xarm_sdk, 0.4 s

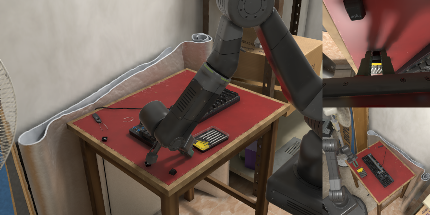R 393 218 16, 7 -58 -81, 99 12 0, 18. Base. Camera -246 918 710, 63 -60 -49, -71 -71 -5
arm.set_servo_cartesian([392.5, 218.2, 16.3, 179.9, 35.4, 96.8])
arm.set_gripper_position(136)
base.move(0.0, 0.0, 0.0)

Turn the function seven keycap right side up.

arm.set_servo_cartesian([392.7, 216.1, 24.4, 180.1, 24.0, 96.7])
arm.set_gripper_position(121)
base.move(0.0, 0.2, 0.0)
